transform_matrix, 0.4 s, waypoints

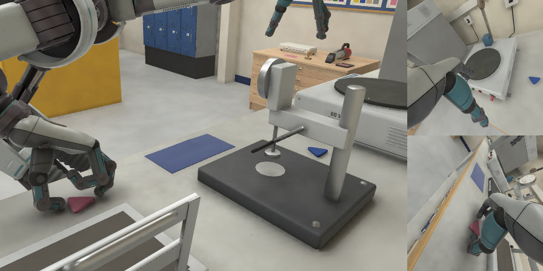R 290 -598 864, 27 -31 -91, 81 58 4, 30, tips 23 23 134, 24 94 136, 8 54 93. L 744 -117 1113, 0 0 -100, -100 0 0, 119, tips 22 14 152, 30 -130 154, 6 -130 154. Camera 495 -1090 1224, 1 91 -41, 100 1 4
right matrix: -0.521 0.811 0.266 0.290 0.749 0.584 -0.314 -0.598 -0.410 0.035 -0.912 0.864; gripper: 0.030; thumb: 0.023 0.023 0.134; index: 0.024 0.094 0.136; middle: 0.008 0.054 0.093
left matrix: 0.000 -1.000 0.000 0.744 -1.000 0.000 0.000 -0.117 0.000 0.000 -1.000 1.113; gripper: 0.119; thumb: 0.022 0.014 0.152; index: 0.030 -0.130 0.154; middle: 0.006 -0.130 0.154

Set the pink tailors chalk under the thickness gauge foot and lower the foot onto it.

right matrix: -0.521 0.811 0.268 0.291 0.749 0.584 -0.312 -0.598 -0.410 0.039 -0.911 0.863; gripper: 0.024; thumb: 0.024 0.027 0.134; index: 0.025 0.089 0.135; middle: 0.008 0.054 0.092
